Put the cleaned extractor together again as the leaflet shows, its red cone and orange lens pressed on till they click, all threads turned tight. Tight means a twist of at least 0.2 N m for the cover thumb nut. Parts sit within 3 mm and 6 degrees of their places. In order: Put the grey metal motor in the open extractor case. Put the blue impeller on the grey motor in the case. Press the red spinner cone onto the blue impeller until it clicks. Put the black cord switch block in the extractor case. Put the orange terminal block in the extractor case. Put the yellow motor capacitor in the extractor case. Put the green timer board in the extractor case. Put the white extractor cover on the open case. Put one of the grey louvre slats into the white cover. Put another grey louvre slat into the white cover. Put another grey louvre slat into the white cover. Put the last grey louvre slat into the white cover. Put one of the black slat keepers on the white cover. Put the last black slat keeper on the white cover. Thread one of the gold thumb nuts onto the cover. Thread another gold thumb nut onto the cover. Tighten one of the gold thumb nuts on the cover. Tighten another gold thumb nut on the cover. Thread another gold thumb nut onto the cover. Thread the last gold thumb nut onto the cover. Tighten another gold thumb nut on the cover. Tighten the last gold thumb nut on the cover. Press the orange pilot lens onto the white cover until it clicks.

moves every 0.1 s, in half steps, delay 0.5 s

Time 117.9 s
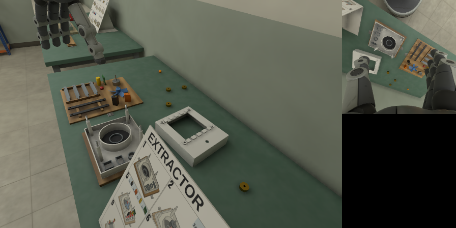C539 R441544371500600500417500556152t500408676i530590678m500590678r470590678e382448297

hold
B505500500
B518500500
B533500500
B545500500
B550500500
B548500500
B540500500
B526500500
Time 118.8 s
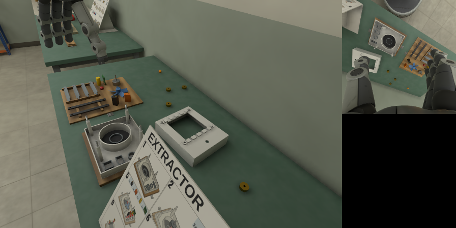C539 R442544373500600501417500556152t500408676i530590678m500590678r470590678e383448300

B510500498
B501500488
B499500472
R504500500 B499500456
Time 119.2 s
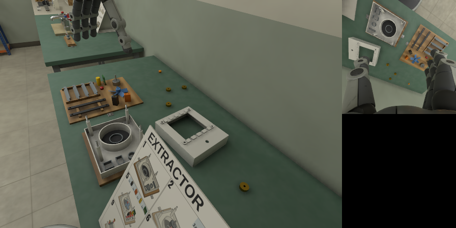C539 R456544393500600500417500556152t500408676i530590678m500590678r470590678e395448317

R506502501 B500500444
R502500496 B500500436
B500500434
B500500437
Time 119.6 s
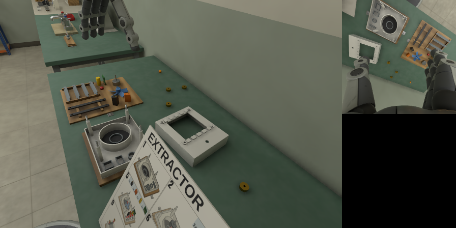C539 R460544394500600500418500558152t500408676i530590678m500590678r470590678e399448322

B500500444
B500500456
B500500471
R498500502 B500500488
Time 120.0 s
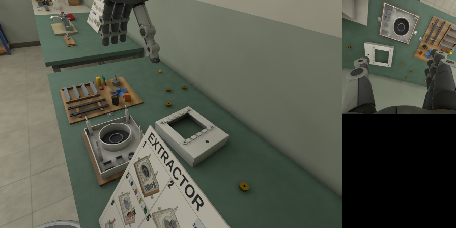C539 R479544377500600500430500571152t500408676i530590678m500590678r470590678e405448317

R498500504
hold
hold
hold
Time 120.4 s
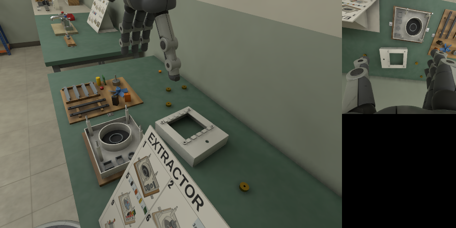C539 R493544359500600500441500581152t500408676i530590678m500590678r470590678e411448311

hold
Ri500506497r500506497
Ri500517492r500517492
Ri500522488r500522488
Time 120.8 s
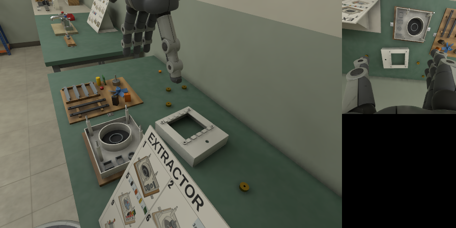C539 R493544358500600500442500582152t500408676i530590678m500590678r470590678e411448310

Ri500523487r500523487
Ri500518488r500518488
Ri500514489r500514489
hold
hold
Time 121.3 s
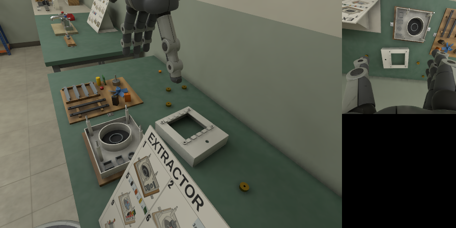C539 R493544358500600500442500582152t500408676i530596676m500590678r470596676e411448310

R492494515t500504500m500496500
R480494534t500512500m500488500
R468514559500502500500
R458538578502502500500t500510499m500490499
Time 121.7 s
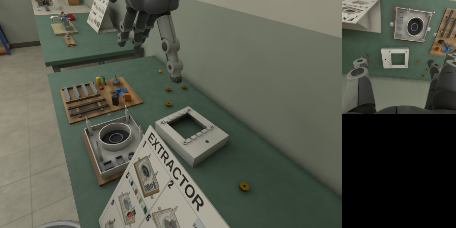C539 R493544358500600500442500582152t500407676i530621660m500590678r470621660e411448310

R455550586t500508499m500490499
R453550586502500502500t500508500m500489500
R453548586t500507500m500488500
R455548584502502500500t500507500m500487500
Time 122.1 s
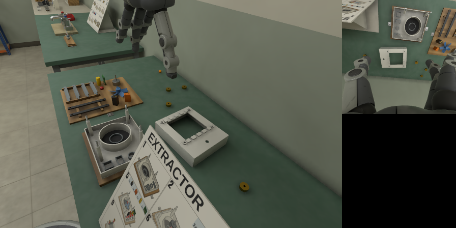C539 R491544363500600500442500582144t500414677i530621660m500582679r470621660e411448311

R453548586504502500500t500507500m500488500
R453548586t500507500m500488500
R453548586t500508500m500488500
R453548586502500500500t500509500m500488497
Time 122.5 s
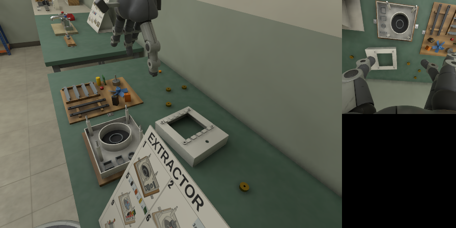C539 R482553380499600501443499582124t500423676i530621660m500571678r470621660e413450318

R453548586504502500500t500510500m500488492
R453550584t500510500m500487486
R455548584504500500500t500510500m500488485e496538560
R455548586504500502500t500509500m500489490
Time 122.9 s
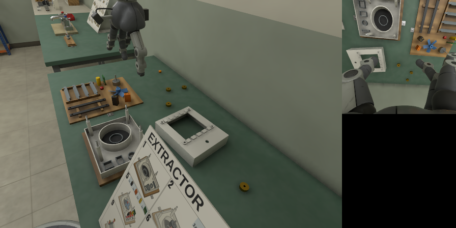C539 R470565401498600502444498583100t500432676i530621660m500555678r470621660e415455328

R455548586504502500500t500509498m500490495
R455550586t500511491m500491498
R455548584t500512487m500494499
R453548586504502500500t500512484m500495500
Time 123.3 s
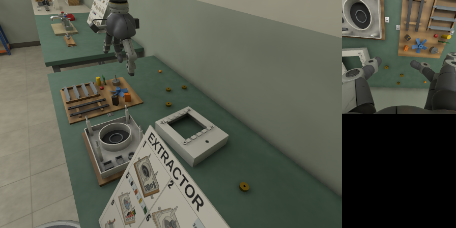C539 R460576420498600502445497584073t500442676i530621660m500538668r470621660e416462340

R455548586t500512488m500495500
R457550584504500500500t500509493
R460552580504500500500t500507498m500497500
R463554571t500505500
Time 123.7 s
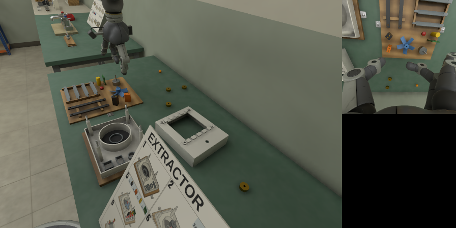C539 R450587439497600503446496584049t500454672i530621660m500526660r470621660e415472354

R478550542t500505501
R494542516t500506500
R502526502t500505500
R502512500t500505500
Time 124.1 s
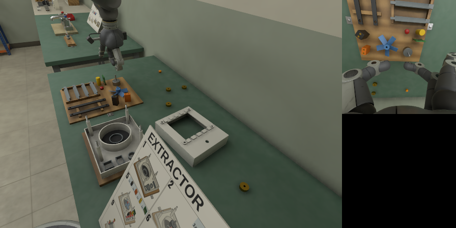C539 R440598457497600504447494585030t500468657i530621660m500521660r470621660e413487367

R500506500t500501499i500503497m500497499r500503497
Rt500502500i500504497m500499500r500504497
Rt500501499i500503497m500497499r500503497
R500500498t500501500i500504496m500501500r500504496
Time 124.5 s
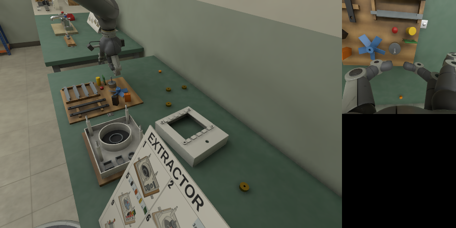C539 R435608465497600505447494585023t500474658i530621660m500520660r470621660e411499375

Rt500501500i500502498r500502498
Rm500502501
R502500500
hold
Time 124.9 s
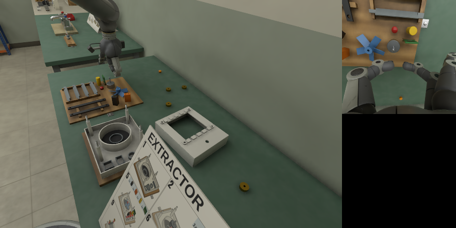C539 R436609465497600506447493585019t500476658i530622659m500519660r470622659e411500375

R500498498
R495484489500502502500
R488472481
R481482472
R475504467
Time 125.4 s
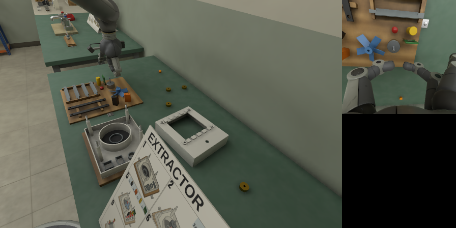C539 R436609465497600506447493584019t500477658i530625657m500520660r470625657e412500375

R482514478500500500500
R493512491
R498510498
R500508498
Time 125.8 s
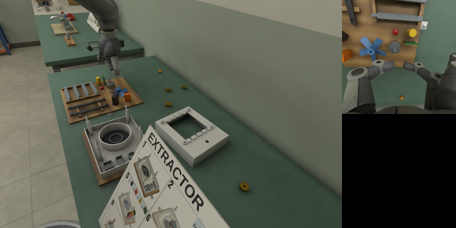C539 R434607463496600506448493585019t500477658i530625657m500520660r470625657e411496373

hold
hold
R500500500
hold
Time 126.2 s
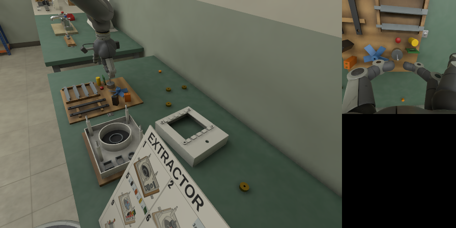C539 R431608459496600506448493585019t500477658i530625657m500520660r470625657e410491371

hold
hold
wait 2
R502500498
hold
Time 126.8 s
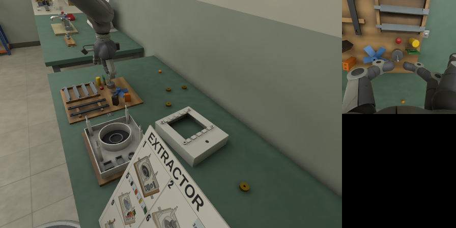C539 R431609458496600506448493585019t500477658i530625657m500520660r470625657e410492371

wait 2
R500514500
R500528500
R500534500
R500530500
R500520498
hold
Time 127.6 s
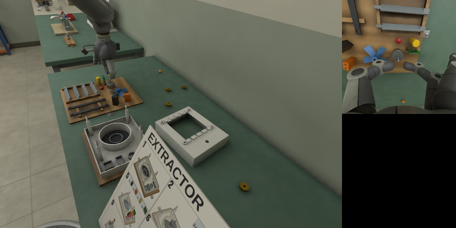C539 R431609458496600506448493585019t500477658i530625657m500520660r470625657e410492371

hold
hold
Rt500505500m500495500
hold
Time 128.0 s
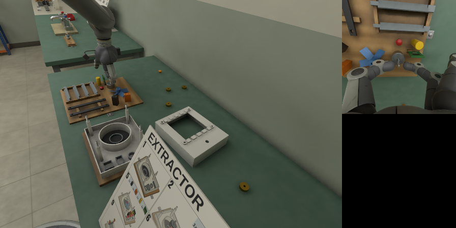C539 R431615458496600506448493585019t500477658i530625657m500520660r470625657e411495373

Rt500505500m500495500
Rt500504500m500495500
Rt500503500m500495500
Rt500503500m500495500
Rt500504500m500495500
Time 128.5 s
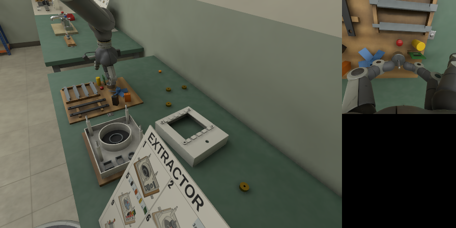C539 R431617458496600506448493585018t500478658i530625657m500519660r470625657e411496373

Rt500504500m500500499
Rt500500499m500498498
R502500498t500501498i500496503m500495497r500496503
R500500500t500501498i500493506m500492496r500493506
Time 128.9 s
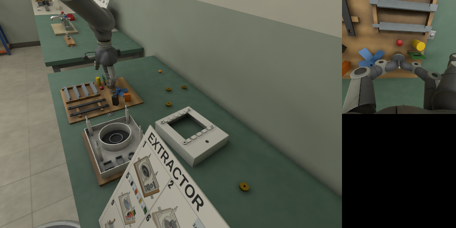C539 R431617458496600506448493585007t500483658i530625657m500513660r470625657e411496373

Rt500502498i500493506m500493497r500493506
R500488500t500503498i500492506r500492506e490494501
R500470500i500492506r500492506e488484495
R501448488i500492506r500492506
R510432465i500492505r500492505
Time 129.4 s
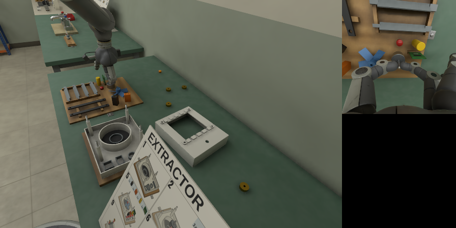C539 R431617458496600506448493585003t500485658i530624657m500511660r470624657e411496373

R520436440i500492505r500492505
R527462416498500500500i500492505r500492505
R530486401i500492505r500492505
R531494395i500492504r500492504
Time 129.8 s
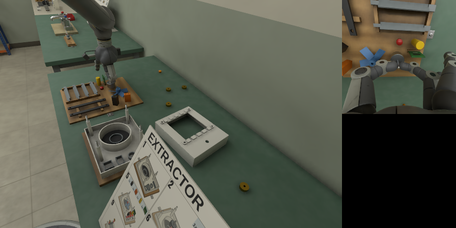C539 R431614458496600506448493585002t500485657i530615665m500510660r470615665e410494373

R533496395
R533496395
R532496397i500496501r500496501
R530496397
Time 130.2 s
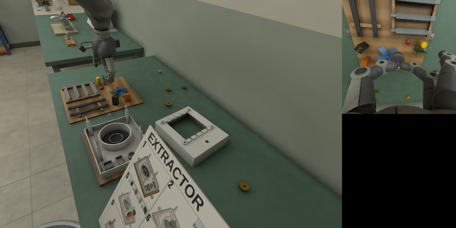C539 R435602446497600507448493585002t500485657i530605671m500510660r470605671e410480363

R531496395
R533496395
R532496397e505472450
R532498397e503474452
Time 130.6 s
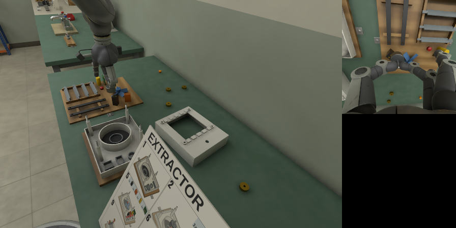C539 R442602423497600506448493585002t500485657i530597675m500510660r470597675e414468350

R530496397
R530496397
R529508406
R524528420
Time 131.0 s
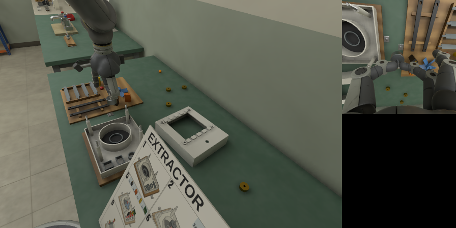C539 R449601400496600506448493585002t500485657i530594676m500510660r470594676e417460337

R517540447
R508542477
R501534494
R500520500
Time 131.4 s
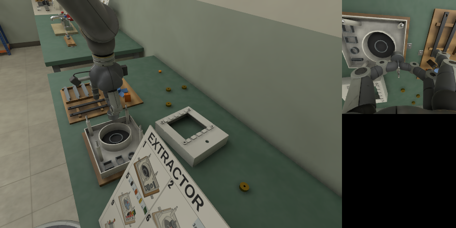C539 R455600380496600506448493585002t500485657i530594676m500510660r470594676e418455325

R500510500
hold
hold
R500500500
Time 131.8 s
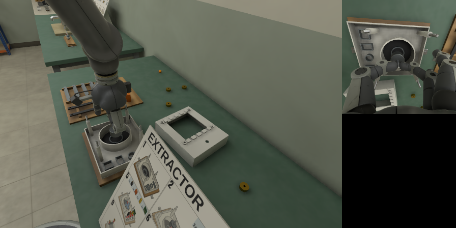C539 R460608365496600506448493585002t500485657i530594676m500510660r470594676e424456323

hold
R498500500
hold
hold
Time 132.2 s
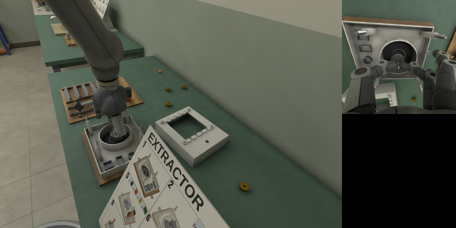C539 R460611365496600506448493585002t500485657i530594676m500510660r470594676e425458325

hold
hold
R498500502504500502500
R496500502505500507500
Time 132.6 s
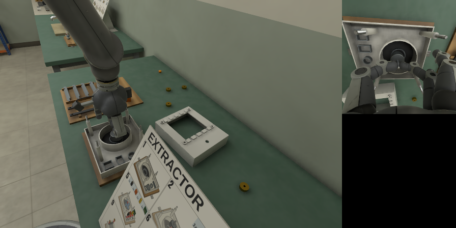C539 R459611365496600506448493585002t500485657i530594676m500510660r470594676e425458325

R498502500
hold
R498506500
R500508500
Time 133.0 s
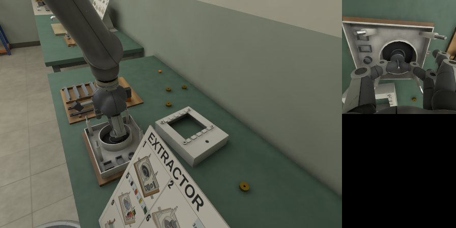C539 R459611365496600506448493585002t500485657i530594676m500510660r470594676e425458325

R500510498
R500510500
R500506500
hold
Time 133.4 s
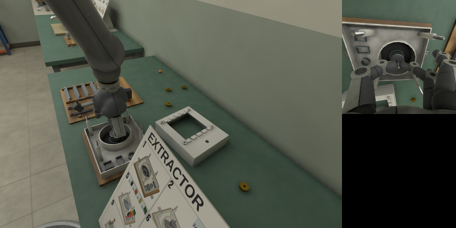C539 R459612365493599508448490585002t500485657i530594676m500510660r470594676e428458324

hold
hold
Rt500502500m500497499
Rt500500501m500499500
